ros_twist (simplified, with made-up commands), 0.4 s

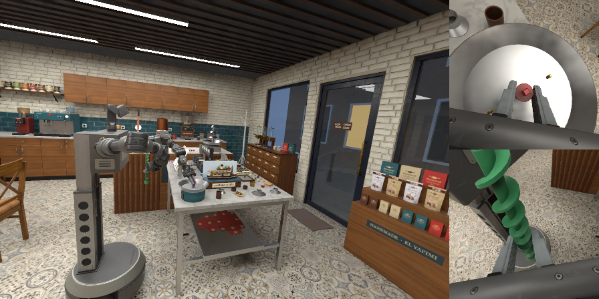R 309 -188 271, -53 63 -57, 77 64 0, 25. L 663 -89 132, 44 -36 -82, -64 -77 0, 26. Base. Camera 422 -1588 678, 31 94 -16, 95 -30 7

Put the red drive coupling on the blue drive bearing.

right_twist: {linear: {x: 0.000, y: 0.000, z: 0.000}, angular: {x: 0.00, y: 0.00, z: 0.00}}
right_gripper: {position: 0.021}
left_twist: {linear: {x: 0.000, y: -0.001, z: -0.006}, angular: {x: 0.01, y: 0.02, z: 0.01}}
left_gripper: {position: 0.041}
cmd_vel: {linear: {x: 0.000, y: 0.000}, angular: {z: 0.000}}
